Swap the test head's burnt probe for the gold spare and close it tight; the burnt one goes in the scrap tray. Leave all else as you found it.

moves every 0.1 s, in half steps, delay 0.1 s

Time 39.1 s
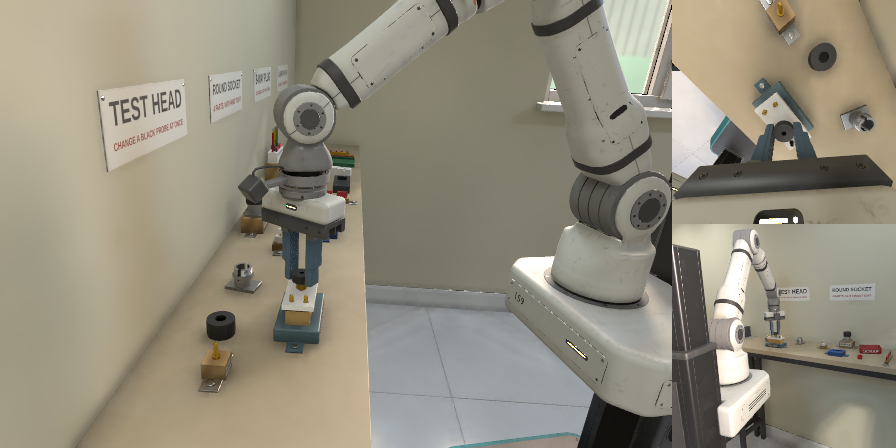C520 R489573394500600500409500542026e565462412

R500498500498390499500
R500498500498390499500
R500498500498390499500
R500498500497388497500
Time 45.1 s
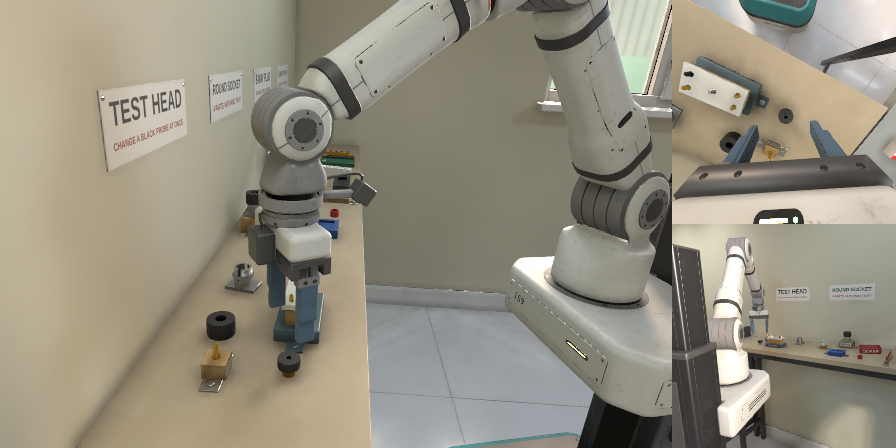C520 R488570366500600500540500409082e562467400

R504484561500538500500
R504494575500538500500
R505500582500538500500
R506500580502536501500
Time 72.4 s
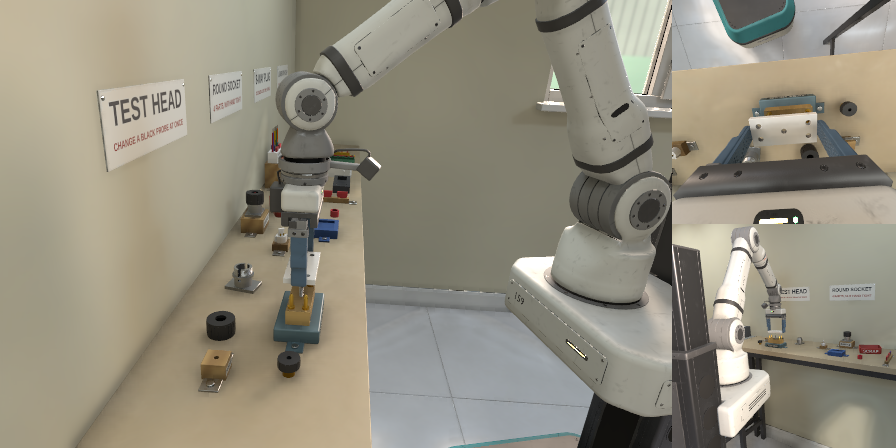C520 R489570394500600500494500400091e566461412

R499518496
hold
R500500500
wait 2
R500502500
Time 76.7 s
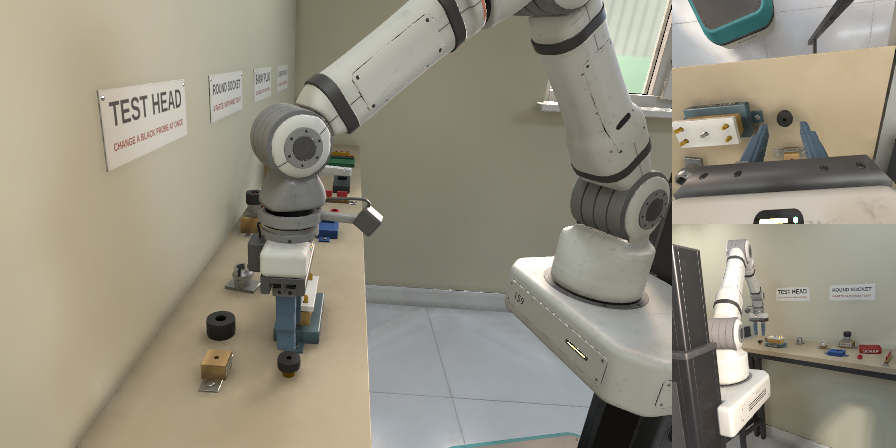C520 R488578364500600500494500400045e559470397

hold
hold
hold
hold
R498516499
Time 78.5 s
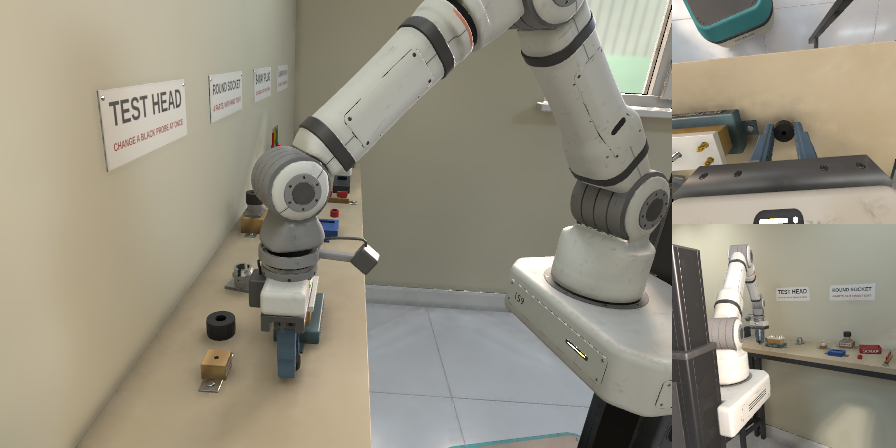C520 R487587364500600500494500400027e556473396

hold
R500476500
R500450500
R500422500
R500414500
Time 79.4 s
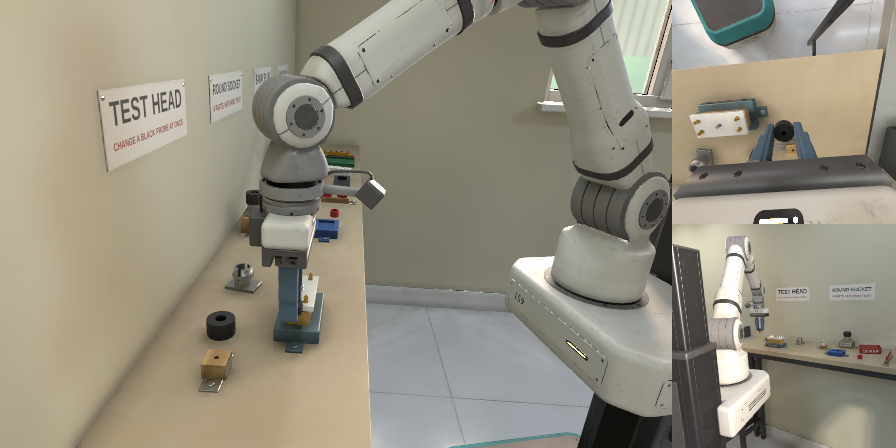C520 R488566368500600499494499400027e564465402

R505496589
R505498595
R506500587
R506506570
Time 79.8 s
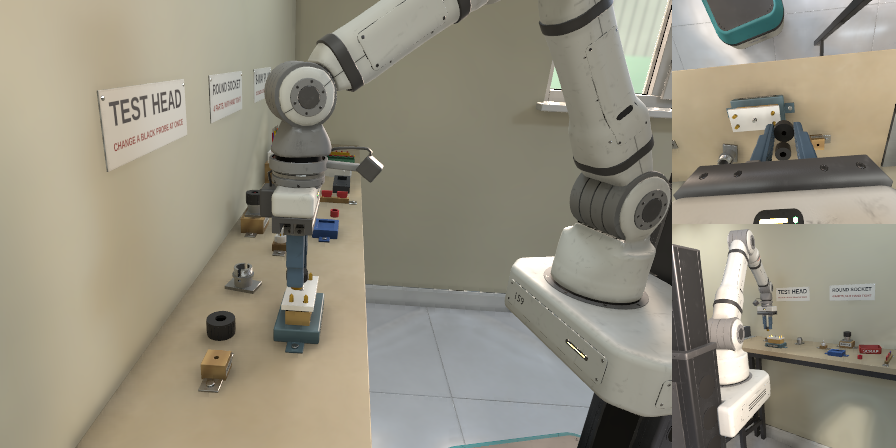C520 R489565385500600499494499400027e567461410

R504518544
R502528524
R499528508
R499520502
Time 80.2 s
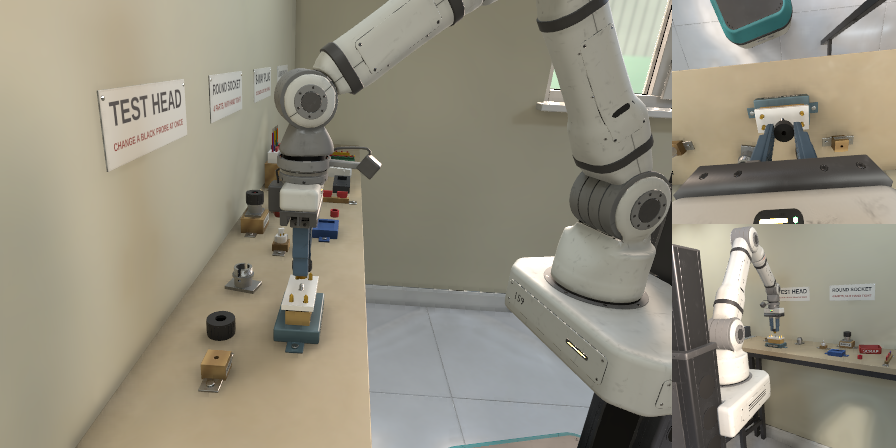C520 R489569394500600500494500400027e566461412

R500514500
R502514501
hold
hold
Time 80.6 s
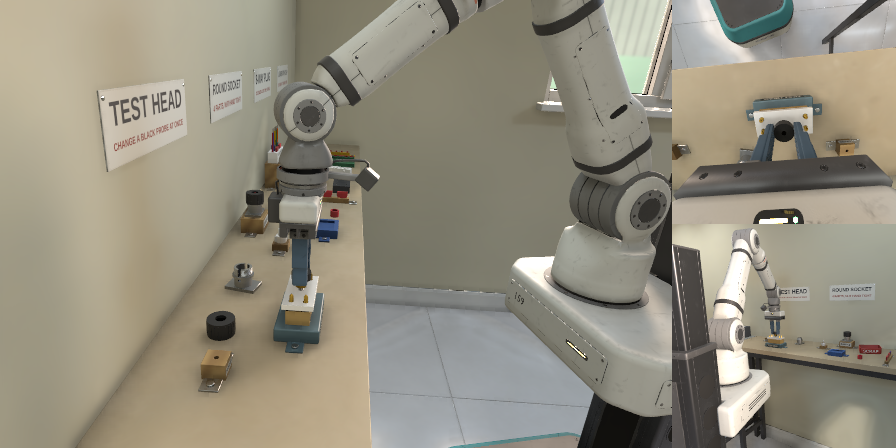C520 R489572394500600500494500400027e565462412

R500502500
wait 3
R500502500500506500500
R500502500502542501500
R500502500502580501500
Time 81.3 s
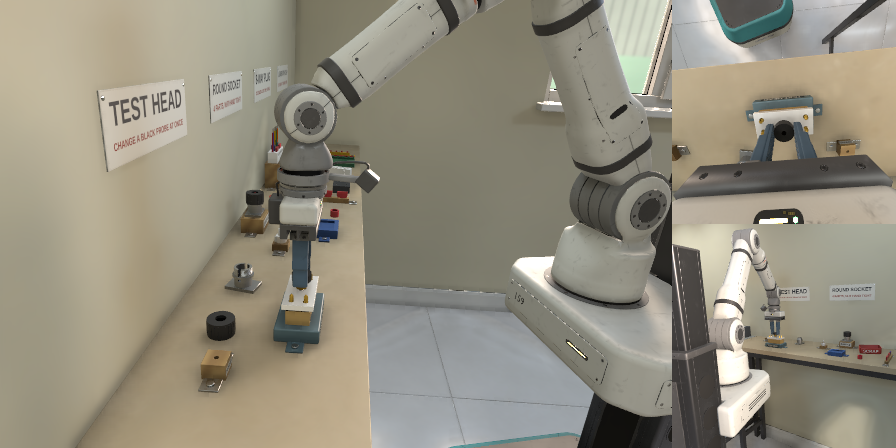C520 R489572394500600500490500401027e565462412

R500502500502602501500
R500502500502606501500
R500502500502608501500
R500502500502608501500
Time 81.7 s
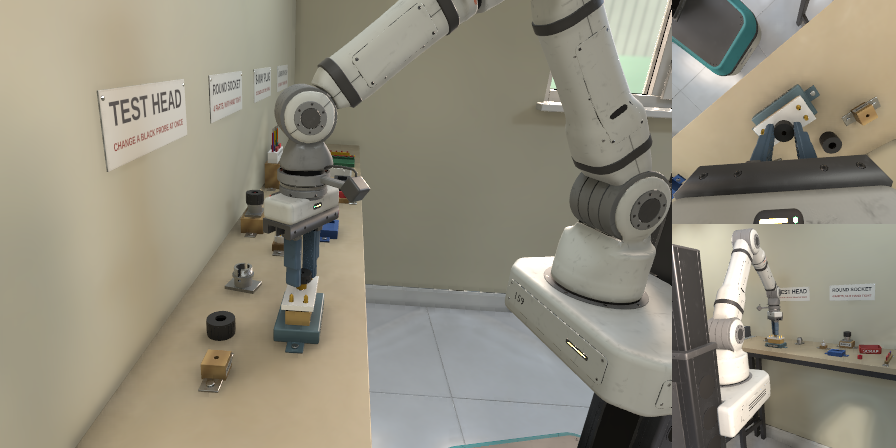C520 R489572394500600500429500430027e565462412

R500502500502608501500
R500502500503608499500
R500502500503608499500
R500502500502608501500
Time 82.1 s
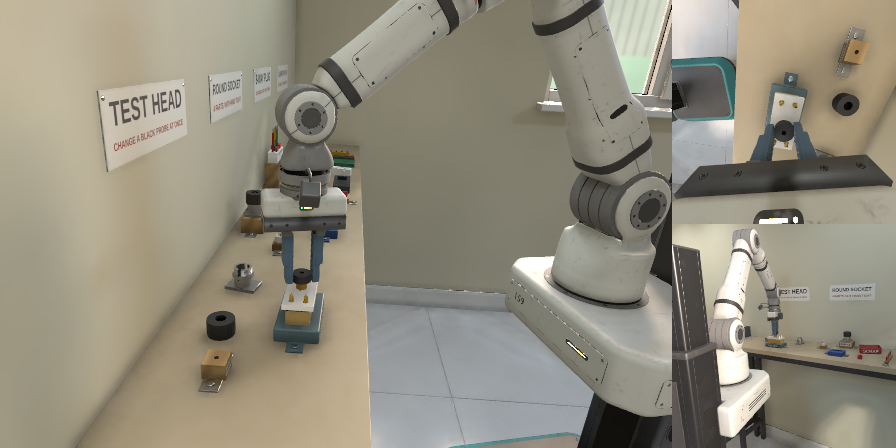C520 R489572394500600500400500498027e565462412

R500502500502608501500
R500502500502608501500
R500502500502608501500
R500502500502600501500
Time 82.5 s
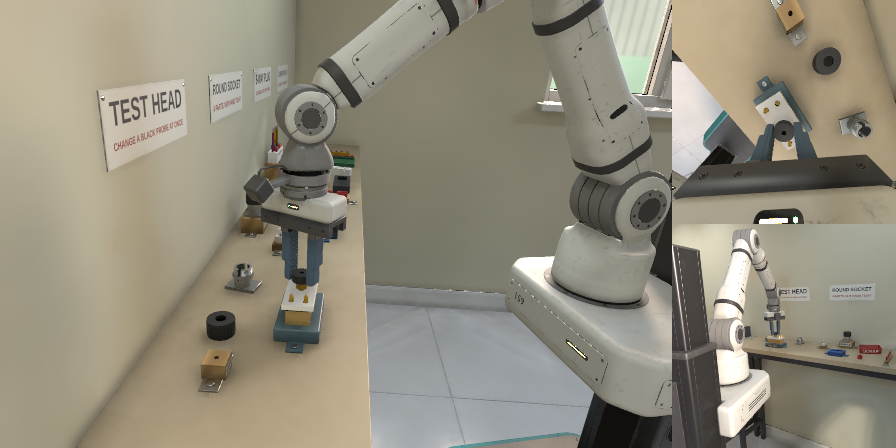C520 R489572394500600500425500566027e565462412

R498502499502566501500
hold
R498502499500506500500
hold
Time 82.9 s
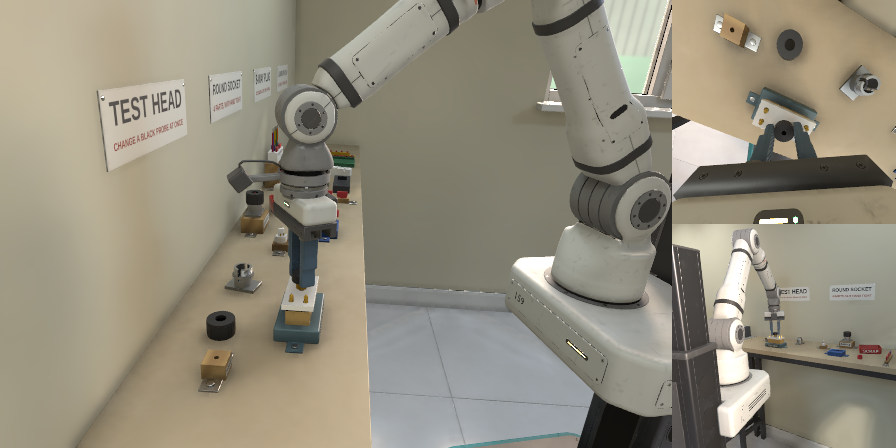C520 R489572394500600500455500589027e565462412

hold
R500500500
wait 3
R500500500500500500510
R500500500500500500507
hold
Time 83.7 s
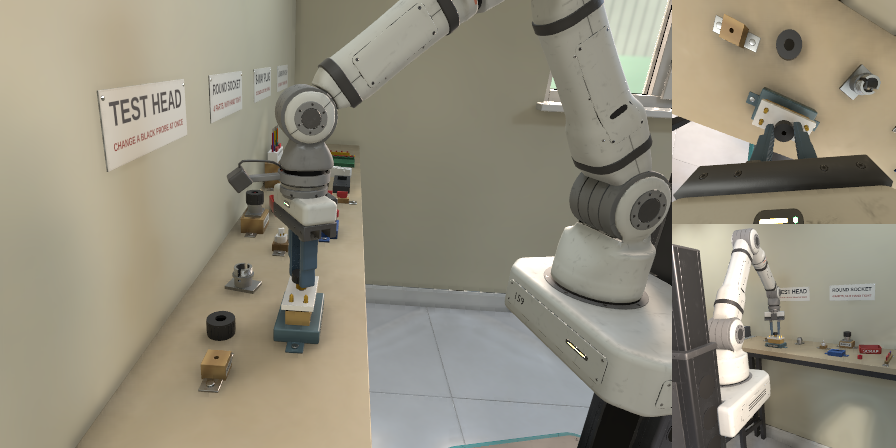C520 R489572394500600500456500590027e565462412

hold
R500500500500498500500
R500500500500464500500
R500500500500418500500
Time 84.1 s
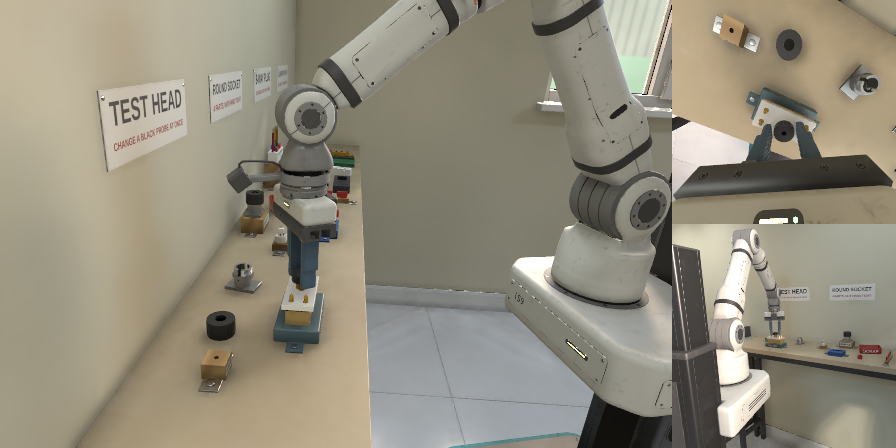C520 R489573394500600500454500589034e565462412

R500500500500390500500
R500500500500382500500
R500500500500382500500
R500500500500382500500
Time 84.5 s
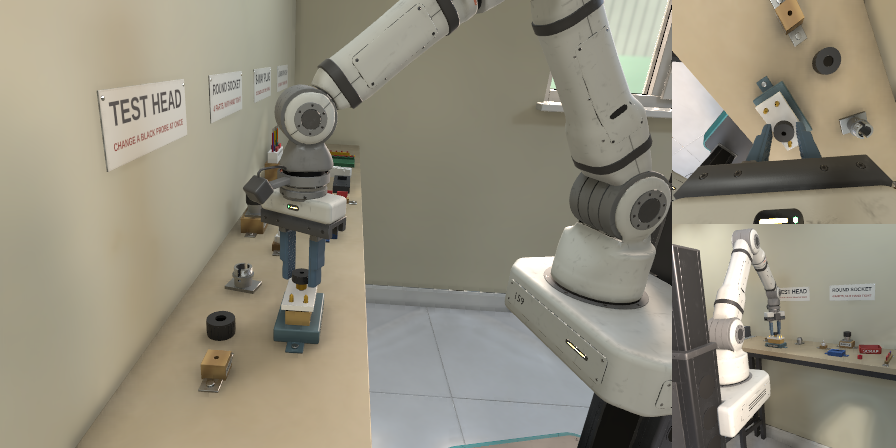C520 R489573394500600500405500532034e565462412

R500500500498382499500
R500500500499382497500
R500500500501382498500
R501500498500380500500
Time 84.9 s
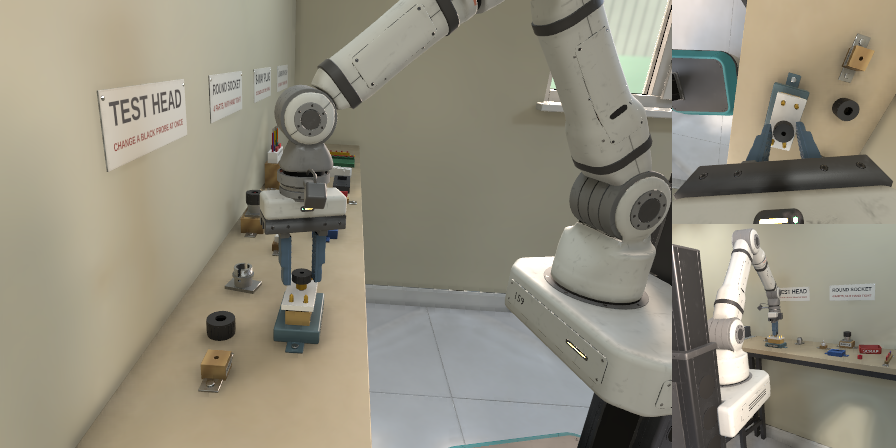C520 R489573394500600500412500452034e565462412

R500498500498380499500
R500498500498382499500
R500500500498382499500
R502500501500382500500
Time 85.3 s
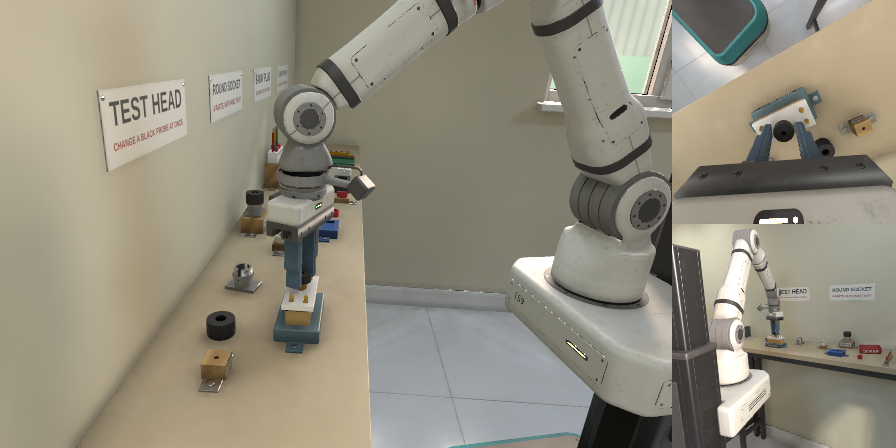C520 R489573394500600500477500403034e565462412

R500500500500382500500
R500498500498382499500
R500500500498382499500
R500500500500382500500
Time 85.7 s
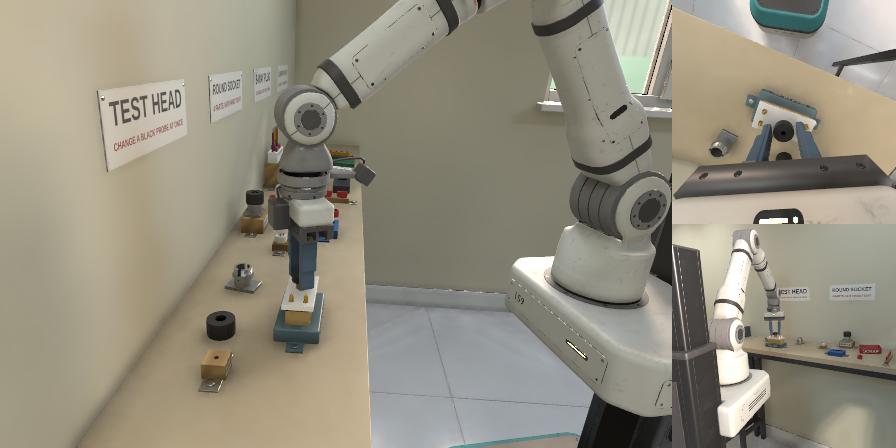C520 R489573394500600500556500417034e565462412

R500500500500382500500
R500498500500380500500
R501498503498382499500
R500500500498382499500
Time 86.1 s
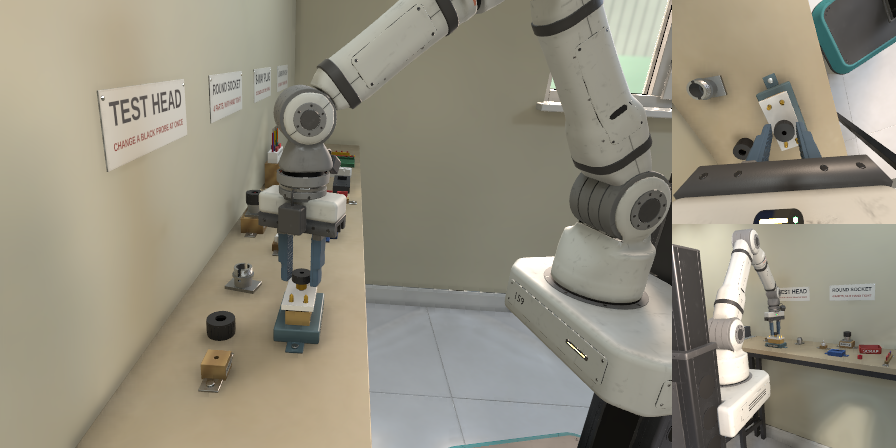C520 R489573394500600500599500487034e565462412

R500500500500382500500
R500500500500382500500
R502498501500382500500
R500500500498382499500
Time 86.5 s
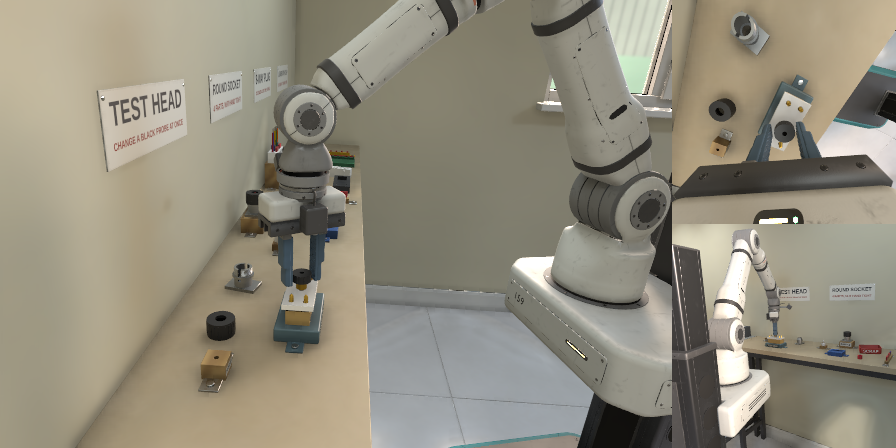C520 R489573394500600500577500564034e565462412

R500500500498382499500
R500500500498384499500
R500498500500418500500
R500498500500464500500
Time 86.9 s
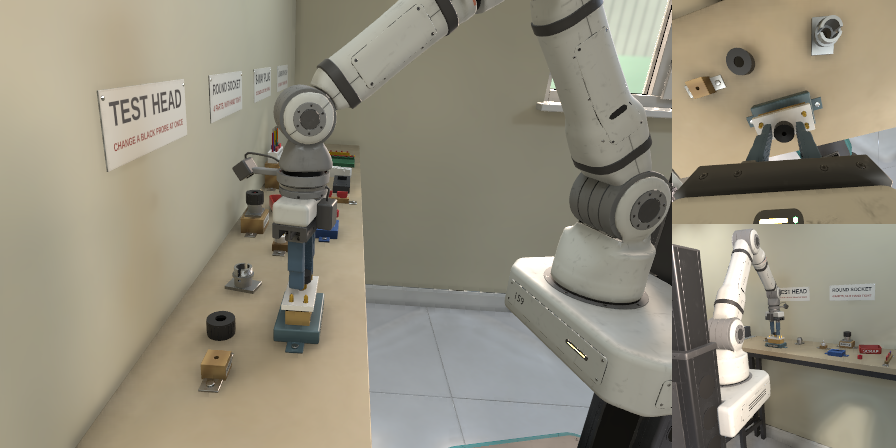C520 R489573394500600500507500600034e565462412

R500500500500492500500
R500500500500500500482
hold
hold
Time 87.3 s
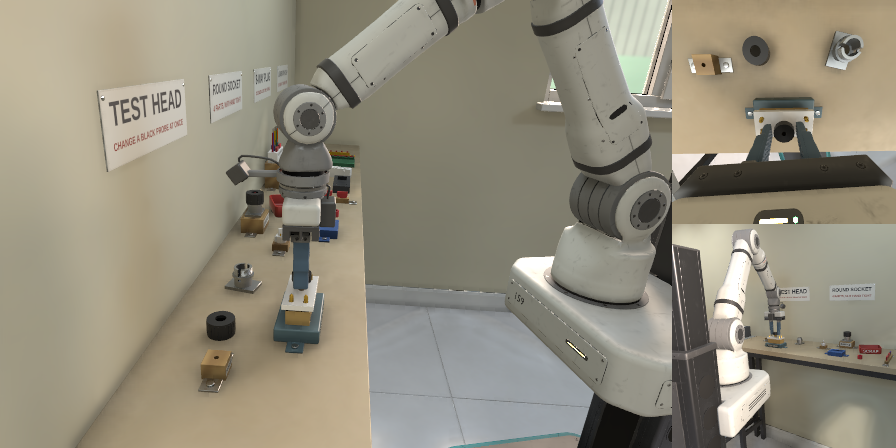C520 R489573394500600500499500600030e565462412

hold
R500500500500502500500
R500500500500538500500
R500500500500582500500
